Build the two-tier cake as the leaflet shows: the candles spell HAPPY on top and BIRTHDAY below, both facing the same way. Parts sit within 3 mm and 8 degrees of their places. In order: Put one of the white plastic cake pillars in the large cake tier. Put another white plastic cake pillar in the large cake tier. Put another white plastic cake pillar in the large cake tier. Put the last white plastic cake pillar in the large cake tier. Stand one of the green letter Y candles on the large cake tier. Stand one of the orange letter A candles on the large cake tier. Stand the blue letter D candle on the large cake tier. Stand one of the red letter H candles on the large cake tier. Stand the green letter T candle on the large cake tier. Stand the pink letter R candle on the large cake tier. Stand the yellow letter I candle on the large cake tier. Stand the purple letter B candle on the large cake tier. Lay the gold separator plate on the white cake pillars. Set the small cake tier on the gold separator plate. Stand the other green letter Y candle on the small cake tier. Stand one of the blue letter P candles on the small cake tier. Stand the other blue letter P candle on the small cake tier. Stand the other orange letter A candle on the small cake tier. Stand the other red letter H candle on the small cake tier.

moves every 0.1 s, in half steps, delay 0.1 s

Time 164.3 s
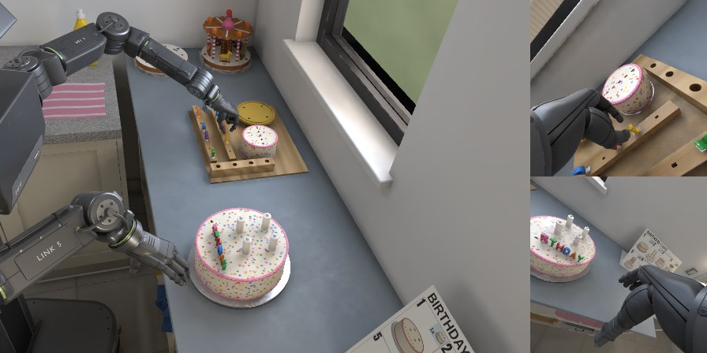C543 R470701390500600500600500501080t513490603i518589604m503590605r489590602l476588586e398657330 L498744567500600500404500471003t513472603i513449604m505464561r491466555l482467549e406672574

L498542498t500499501i500500501m500500501r500500501l500500501
L498526498t500498501i500503501m500500501
Lt500498501i500502501
Lt500496500i501504500
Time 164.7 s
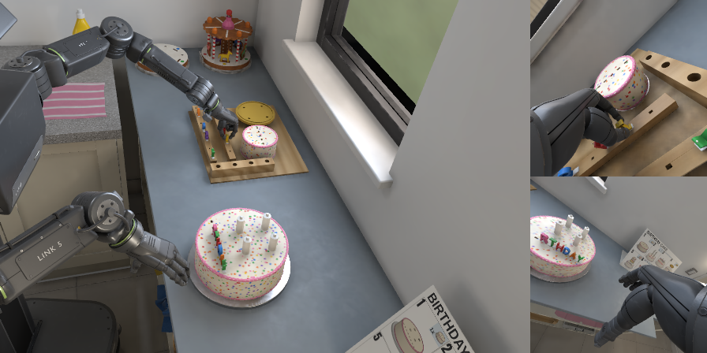C543 R470701390500600500600500501080t513490603i518589604m503590605r489590602l476588586e398657330 L498750567500600500404500471001t513471605i513450606m505464562r491467555l482467550e408674573

Lt500495500i501506500
Lt499498500i500504500
Lt500496498i500505498m500500499r500500499l500500499
Lt501494498i501506497m500500497r500500498l500500498
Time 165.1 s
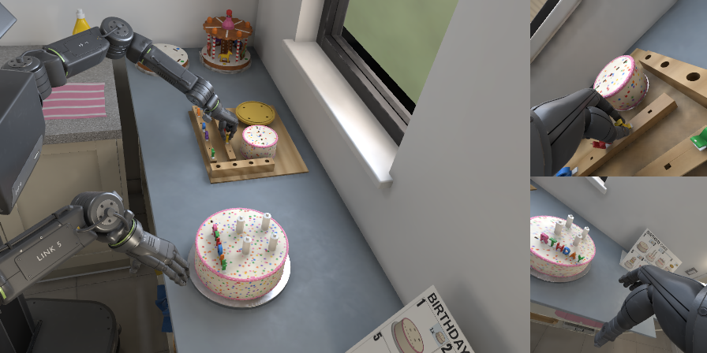C543 R470701390500600500600500501080t513490603i518589604m503590605r489590602l476588586e398657330 L498750567500600500404500471000t512470605i513452606m505464562r491466555l482467550e408674573

L498500500t501490497i501508497r500500497l501500498
Lt501491498m500500497l501500498
Lm500500497r500500498l501500498
Lr500500498l500500498
